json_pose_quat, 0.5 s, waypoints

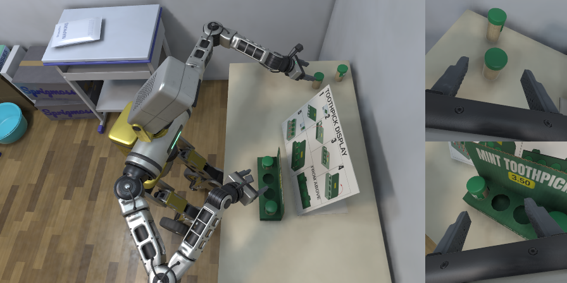R 412 3 147, 35 70 -63, 89 -45 0, 79. L 461 580 125, 68 46 -58, 56 -83 0, 77. Base. Camera 516 -357 1172, -27 39 -88, 91 39 -11
{"right": {"position": [0.412, 0.003, 0.147], "rotation": [0.227, -0.768, -0.473, -0.367], "gripper": 0.079}, "left": {"position": [0.461, 0.580, 0.125], "rotation": [0.135, -0.848, -0.262, -0.440], "gripper": 0.077}, "base": [0.000, 0.000, 0.000]}

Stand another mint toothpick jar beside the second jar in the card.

{"left": {"position": [0.508, 0.610, 0.077], "gripper": 0.060}}
